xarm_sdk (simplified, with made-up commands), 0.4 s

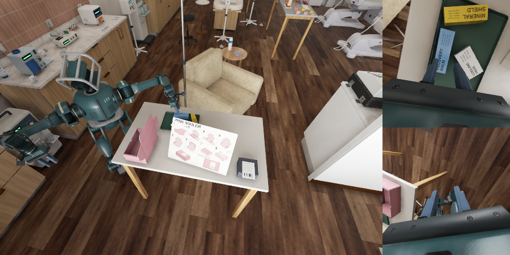R 390 -366 1035, 22 23 -95, -23 -93 -28, 35. L 351 509 948, 16 19 -97, 77 -64 0, 35. Base. Camera 1253 24 1929, -53 36 -76, 57 82 0
right.set_servo_cartesian([390.2, -366.2, 1034.7, -163.6, -8.9, -16.3])
right.set_gripper_position(273)
left.set_servo_cartesian([350.8, 509.0, 948.4, -180.0, -14.5, 50.0])
left.set_gripper_position(273)
base.move(0.0, 0.0, 0.0)

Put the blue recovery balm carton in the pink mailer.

right.set_servo_cartesian([390.4, -365.8, 1034.9, -163.6, -8.8, -16.3])
left.set_servo_cartesian([352.5, 514.6, 942.5, -180.1, -16.3, 50.1])
left.set_gripper_position(405)
base.move(0.0, 0.1, 0.0)
